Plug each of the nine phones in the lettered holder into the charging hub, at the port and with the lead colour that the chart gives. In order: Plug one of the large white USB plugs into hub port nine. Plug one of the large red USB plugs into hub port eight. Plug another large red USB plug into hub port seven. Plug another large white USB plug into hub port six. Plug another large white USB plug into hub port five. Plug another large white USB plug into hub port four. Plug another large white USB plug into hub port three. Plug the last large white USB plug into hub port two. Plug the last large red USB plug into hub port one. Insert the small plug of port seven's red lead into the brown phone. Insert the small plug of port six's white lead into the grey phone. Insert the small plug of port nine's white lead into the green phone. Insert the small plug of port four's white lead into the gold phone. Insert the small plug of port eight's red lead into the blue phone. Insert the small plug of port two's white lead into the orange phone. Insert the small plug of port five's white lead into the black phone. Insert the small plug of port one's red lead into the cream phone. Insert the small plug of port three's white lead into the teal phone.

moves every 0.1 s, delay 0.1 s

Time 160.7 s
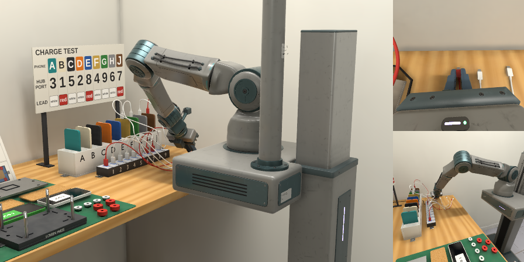C511 R499623753536571561587499450011e462526650

R525472481486492489500
R532471473481489485500
R533467467476487483500
R529464463474486482500
R517458463474486482500
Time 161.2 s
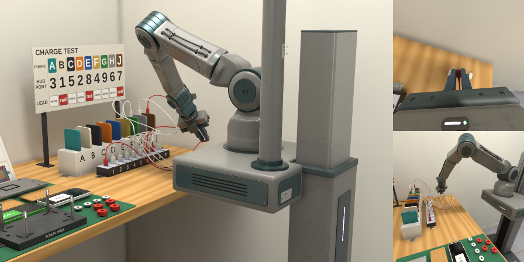C511 R513607740544578545589465472011e470505650

R503454464476486483500
R488453467477486484500
R477455468479486485500
R466461470481485485500
R457467471483483485500
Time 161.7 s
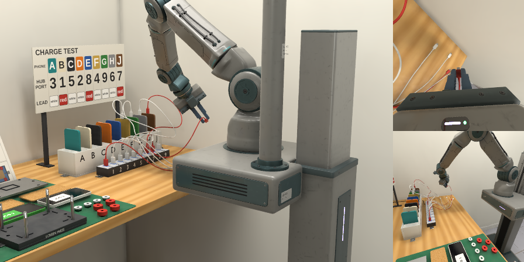C511 R511587724556578527579440510011e477484640

R450474473484482485500
R447479474484480486500
R445484476484477487500
R443488478484474488500
R442491481483471488500
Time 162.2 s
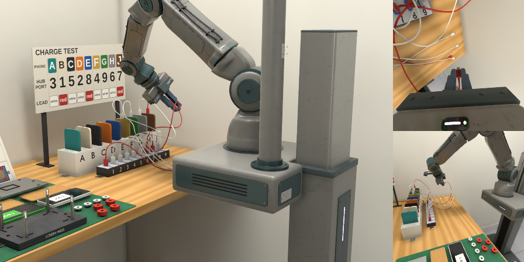C511 R483573709566570528547433557011e474481628

R443493484483469489500
R445494488482468489500
R447496492482467489500
R450499499482466488500
R453501505482465488500
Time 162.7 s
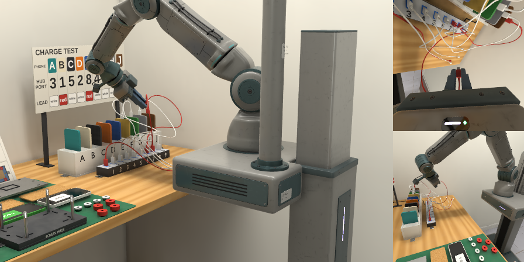C511 R454570703560568542492453588011e470483624

R456503513483465487500
R459506518484465487500
R463511521485466487500
R466514522487469487500
R471516520491476490500
